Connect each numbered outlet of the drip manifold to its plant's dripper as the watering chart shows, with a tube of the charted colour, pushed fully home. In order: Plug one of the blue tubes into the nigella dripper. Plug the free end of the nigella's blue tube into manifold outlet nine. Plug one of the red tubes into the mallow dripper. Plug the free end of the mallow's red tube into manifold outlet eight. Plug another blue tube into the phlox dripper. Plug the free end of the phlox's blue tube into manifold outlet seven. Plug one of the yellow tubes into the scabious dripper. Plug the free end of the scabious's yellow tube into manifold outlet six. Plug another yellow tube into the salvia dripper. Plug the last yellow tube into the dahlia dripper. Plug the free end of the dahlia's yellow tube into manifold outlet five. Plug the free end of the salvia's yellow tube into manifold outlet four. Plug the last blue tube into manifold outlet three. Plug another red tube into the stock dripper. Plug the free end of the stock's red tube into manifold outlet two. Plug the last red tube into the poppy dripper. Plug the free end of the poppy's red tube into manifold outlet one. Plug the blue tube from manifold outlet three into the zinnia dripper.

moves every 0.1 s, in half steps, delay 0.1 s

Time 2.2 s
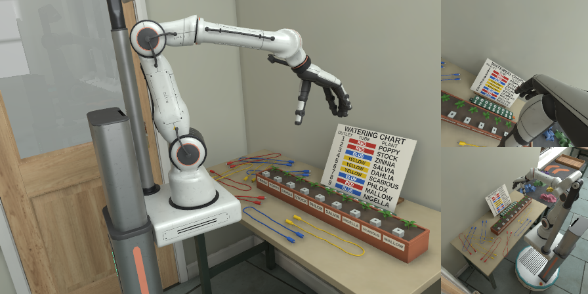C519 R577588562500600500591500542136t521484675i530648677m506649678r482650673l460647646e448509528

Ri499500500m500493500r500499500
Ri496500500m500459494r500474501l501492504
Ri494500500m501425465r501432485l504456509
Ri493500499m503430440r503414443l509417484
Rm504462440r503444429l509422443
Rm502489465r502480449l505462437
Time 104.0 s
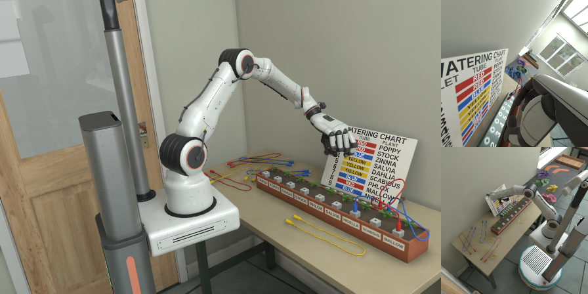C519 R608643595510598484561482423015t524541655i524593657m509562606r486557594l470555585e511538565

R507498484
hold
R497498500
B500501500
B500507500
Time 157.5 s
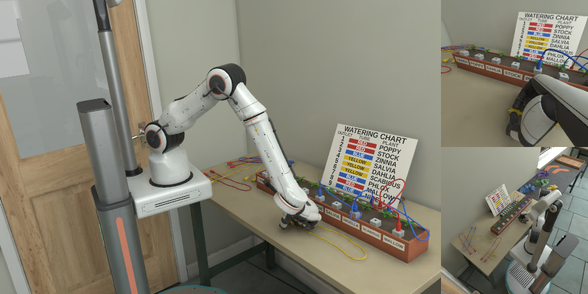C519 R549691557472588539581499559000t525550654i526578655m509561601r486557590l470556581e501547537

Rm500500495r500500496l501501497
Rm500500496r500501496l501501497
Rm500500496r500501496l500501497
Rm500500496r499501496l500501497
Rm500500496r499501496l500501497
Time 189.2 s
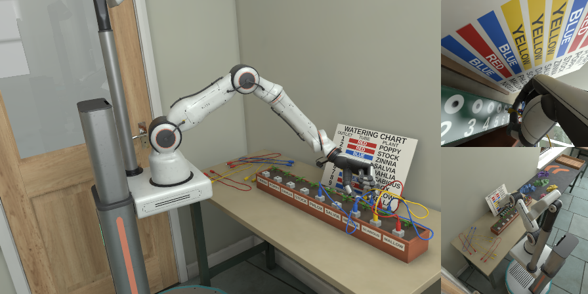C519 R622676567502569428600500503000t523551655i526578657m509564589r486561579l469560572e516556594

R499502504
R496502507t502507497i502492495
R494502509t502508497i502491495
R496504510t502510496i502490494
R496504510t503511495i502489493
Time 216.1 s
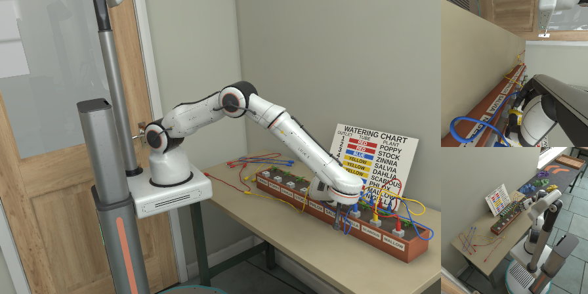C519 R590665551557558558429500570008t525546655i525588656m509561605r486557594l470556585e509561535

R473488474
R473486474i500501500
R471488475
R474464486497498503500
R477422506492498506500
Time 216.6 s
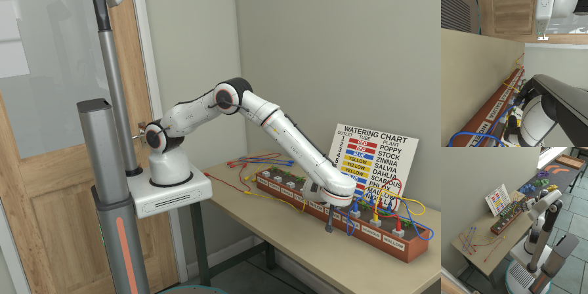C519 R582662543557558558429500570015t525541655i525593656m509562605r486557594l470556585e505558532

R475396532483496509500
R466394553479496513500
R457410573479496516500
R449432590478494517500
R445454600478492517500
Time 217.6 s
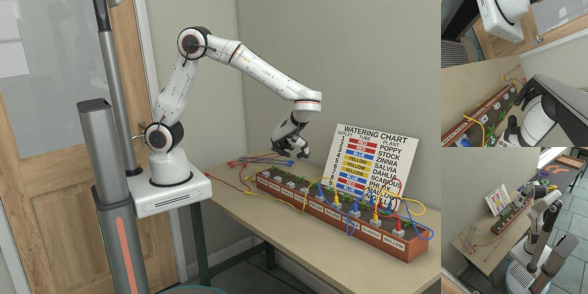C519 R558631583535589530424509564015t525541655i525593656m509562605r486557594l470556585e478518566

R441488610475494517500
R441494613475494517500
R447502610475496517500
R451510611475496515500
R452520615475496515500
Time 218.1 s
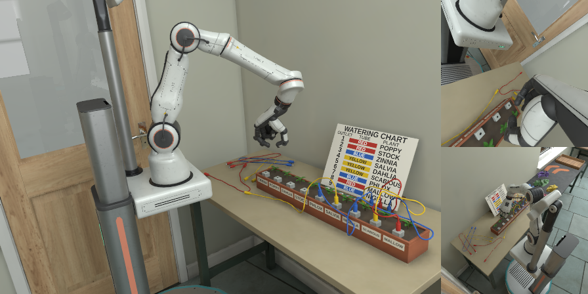C519 R542631612520598506420513558015t525541655i525593656m509562605r486557594l470556585e469513580

R455528618475496515500
R459532614476496513500
R459536614476496513500
R459540611476498513500
R461544610476498510500
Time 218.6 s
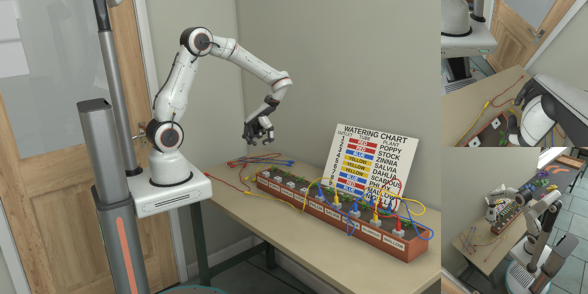C519 R530639642508598480416517551015t525541655i525593656m509562605r486557594l470556585e477519597

R462554608478498509500
R465564600478498509500
R470578585480498509500
R479594568482498507500
R485604550483498506500
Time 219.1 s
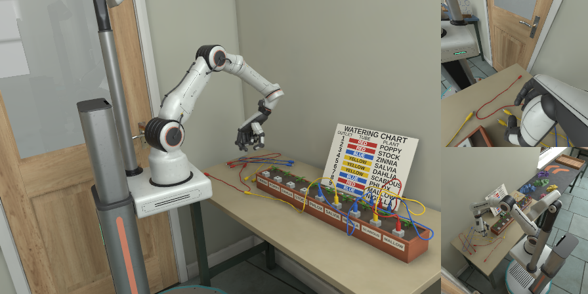C519 R521657668500591458413521545015t525541655i525593656m509562605r486557594l470556585e487537621

R493600530487498504500
R497586514492498503500
R499570507496500501500
R500546503497500500500
R500522500
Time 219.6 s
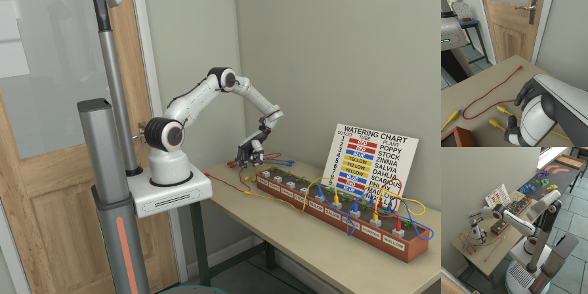C519 R519680674496585447412522542015t525541655i525593656m509562605r486557594l470556585e495561636

hold
hold
hold
hold
R500500497
R501500496
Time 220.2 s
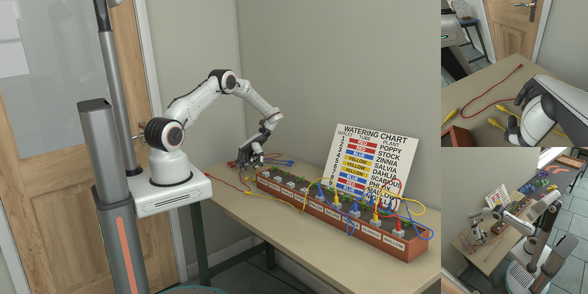C519 R520681674496585447412522541015t525541655i525593656m509562605r486557594l470556585e495563637

R501498493
hold
hold
hold
R487508482
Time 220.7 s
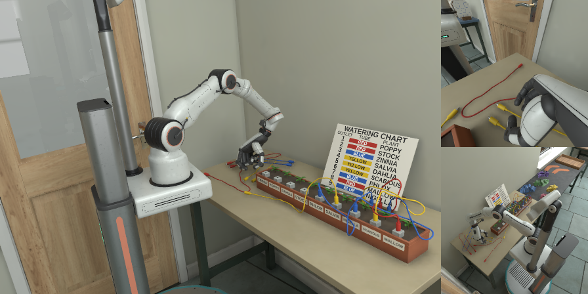C519 R520682674496585447412522541015t525541655i525593656m509562605r486557594l470556585e496563637

R477518464500502500500
R471522455
R474520461
R483520475
R494520489
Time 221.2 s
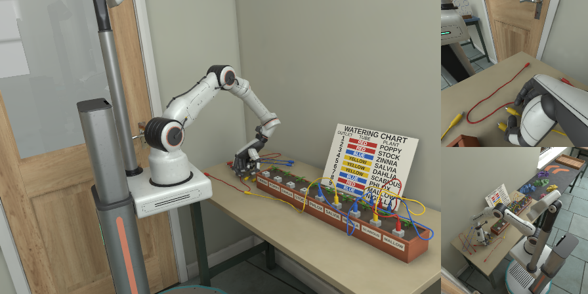C519 R514687665496585447412522542015t525541655i525593656m509562605r486557594l470556585e495559635

R500518497501502501500
R501514499
R500512497t499503500i499499501
Rt500505500i499497502
Rt500505500
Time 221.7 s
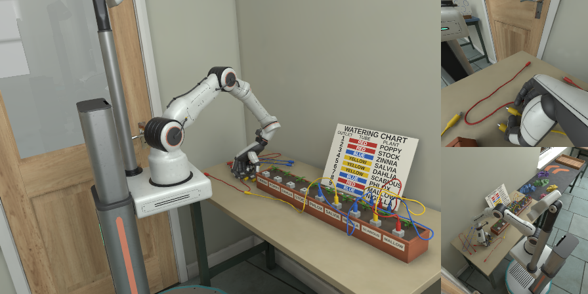C519 R513690665495585448412521543013t524542655i526591654m509562605r486557594l470556585e496560635

Ri498503502
Rt500502500i499504502
Rt500502500
Rt500503500
Rt500503500
Rt500503500
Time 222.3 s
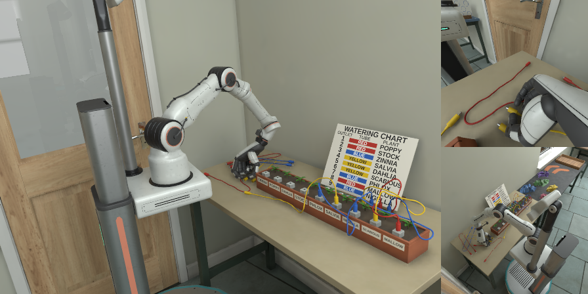C519 R513690665494585448412520543006t525549655i526590654m509562605r486557594l470556585e496560635

Rt500503500
hold
Rt500502500
Rt500502500
Rt500502500
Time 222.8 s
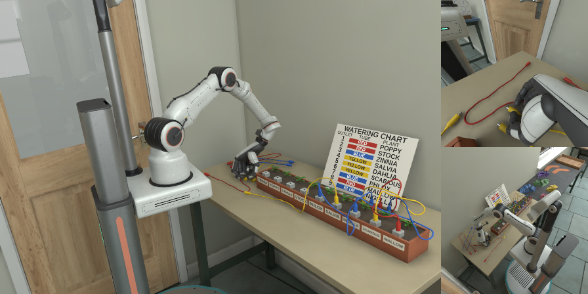C519 R513690665494585448412520543003t525552655i526590654m509562605r486557594l470556585e496560635

Rt499503500
hold
Rt500502500
Rt500503500
hold
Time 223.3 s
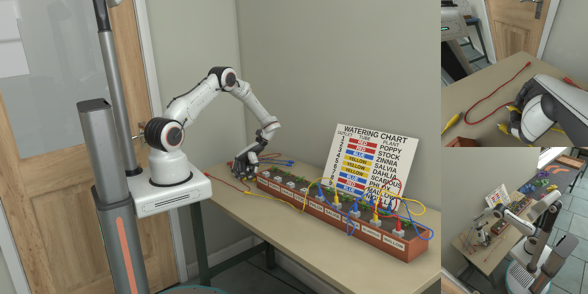C519 R513690665494585448412520543000t524555655i526590654m509562605r486557594l470556585e496560635

hold
Rt501500498i499500501
Rt501504497i500496500m500500497r500501497l501500497
Rt501509495i500491498m500500495r500500496l501500496
Rt502511494i501489497r500500496l501501496
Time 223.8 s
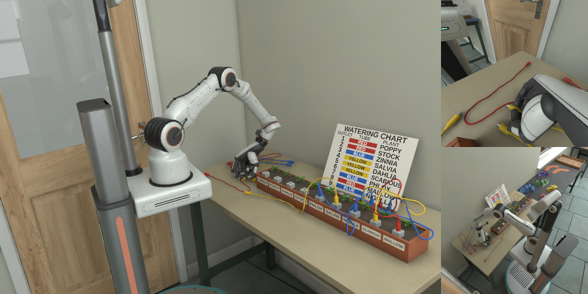C519 R513690666494585448412520543000t525559653i526589654m509562603r486557592l470556583e496560635

Rt502511494m500500495r500500496l501501496
Ri501489496m500500496r500500496
Rm500500496r500501496l500501497
Rm500500496r500501496l500501497
R504506496m500500496r500501496l500501497
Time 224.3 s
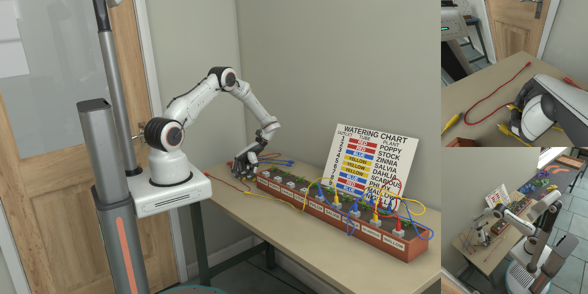C519 R513690665494585448412520543000t525559653i526588654m509562596r486558585l470557577e496560635

Rm500500496r500501496l500501497
Rm500501496l500501497
Rr499502498
Rm500502498r499502498l500501499
hold
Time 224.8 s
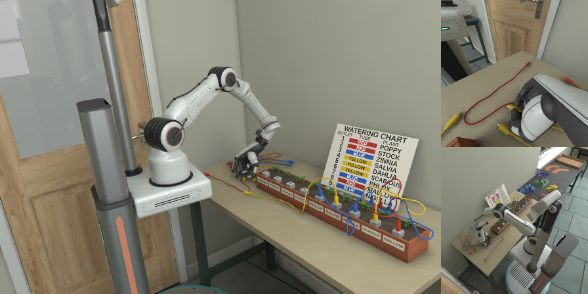C519 R513690665494585448412520543000t525559653i526588654m509564589r486560580l469559573e496560635

hold
R504504496t502514492i502487495r500501499
R504500496i502486495
hold
Rt502515491i502485494
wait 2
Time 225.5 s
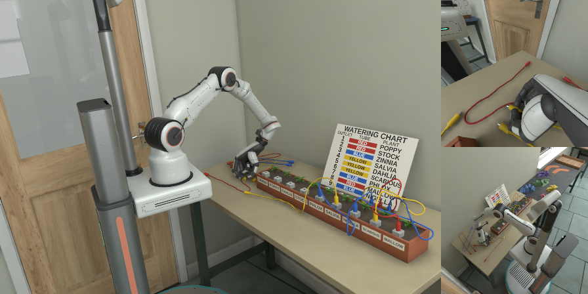C519 R514690665495585448412521543000t524559653i525588655m509564589r486561579l469560572e496560635

hold
R500500497t502513493i502486495m500500501r500500501
R500500500t501502497i501492498m500498507r500497504l500500503
R499498501500494508500t500490501i500498501m500499508r500498507l502495507
R497496500502490518500t500486502i500501501m500498512r500498512l501496510
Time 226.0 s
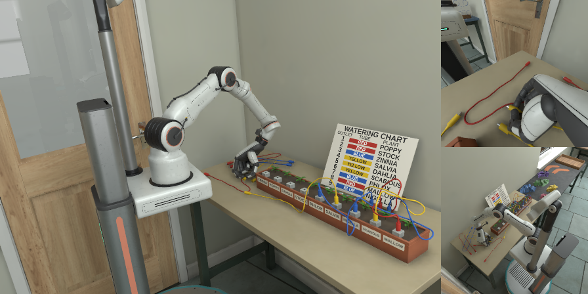C519 R513689666494585448412520542000t524557654i525586655m509563594r486559582l469559574e496560635

R497496500502490524500t500487502i499504502r500499509
R496496499503488525500t500493500i500502501m500500507r500499506l500500505
R494496500503488525500t500499499
R494496500502490524500
R497504500499494516500t500501500
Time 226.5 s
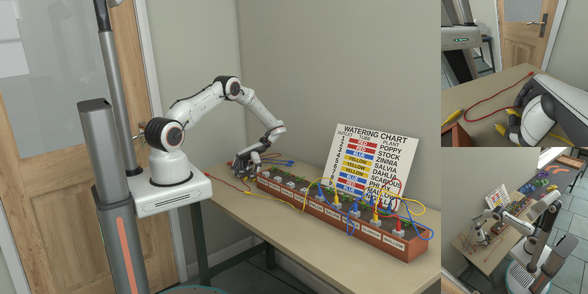C519 R512688667481584450405498532009t524544654i525589657m509562605r486557594l469555584e499570637

R499514499
R497514497
R499510496
R500508497t500502500i500497500
Rt499504500i499500500
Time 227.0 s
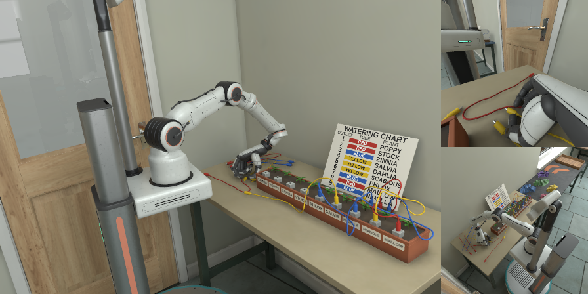C519 R511690667479583449405494530009t525545654i526589656m509562605r486557594l469555585e501577638

R499508496
Rt499504500
Ri499501501
hold
Rt499503501
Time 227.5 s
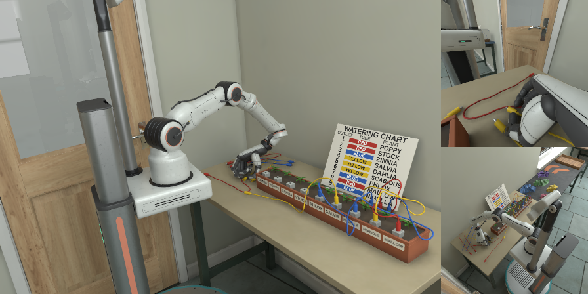C519 R512690667479583449405495530006t525548654i525589656m509562605r486557594l469555585e501577638

hold
Rt499503500
hold
Rt499503500
hold
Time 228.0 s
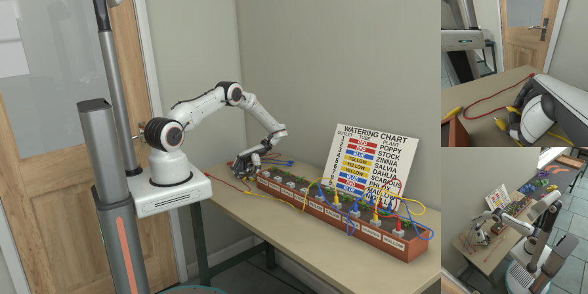C519 R512690667479583449405495530004t526550655i525589656m509562605r486557594l469555585e501577638

hold
Rt498503500
hold
hold
Rt498503500
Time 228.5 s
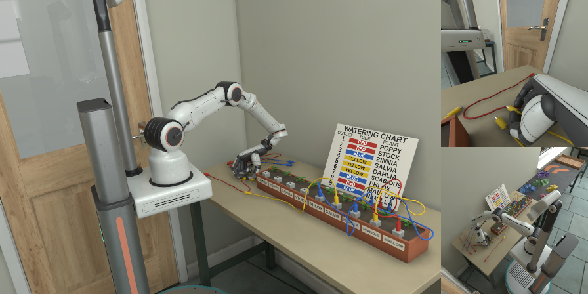C519 R512690667479583449405494530002t526553655i525589656m509562605r486557594l469555585e501577638

hold
hold
Rt498503500
hold
hold
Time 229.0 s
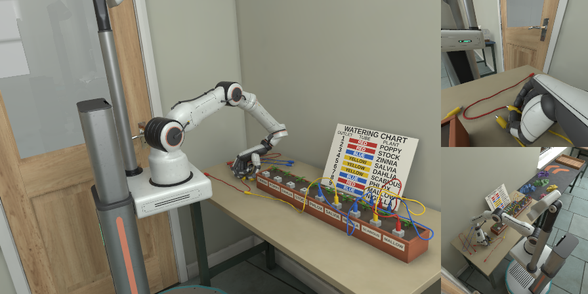C519 R512690667479583449405494530000t526554655i525589656m509562605r486557594l469555585e501577638

Rt498503500
hold
R497506497500500500500
Rt499503500
hold
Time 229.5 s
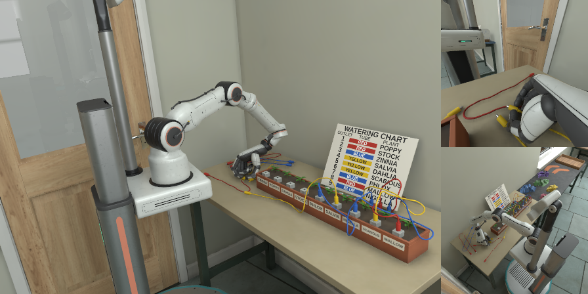C519 R512690667479583449405495530000t526556655i525589656m509562605r486557594l469555585e501577638

hold
Rt499501498i500498500
Rt499507495i501492497m500500496r500501496l501501497
Rt500512493i502487495r500500496l501501496
Rt501512493i502487495m500500495r500500496
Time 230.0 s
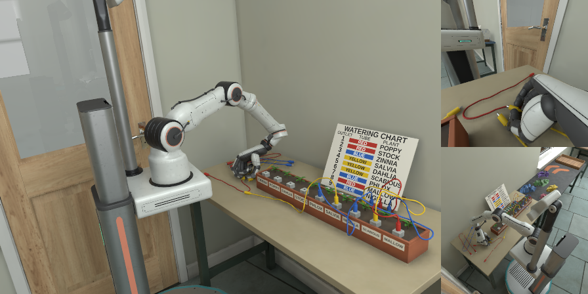C519 R511691667479583449405494530000t526559653i525587655m509562603r486557592l470556583e501577638

Rm500500495r500500496l501501496
Rr500500496
Rm500500496r500501496l501501497
Rm500500496r500501496l500501497
hold
